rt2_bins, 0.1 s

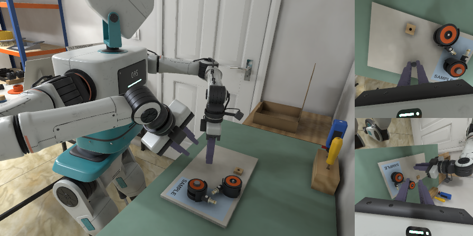R 396 -154 1016, 24 67 -71, 46 56 69, 30. L 436 30 861, 0 0 -100, 20 -98 0, 18. Base. Camera 519 -706 1372, -26 87 -43, 95 30 4

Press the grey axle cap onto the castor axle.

0 128 128 128 128 128 128 194 136 120 135 128 128 128 255 128 128 128
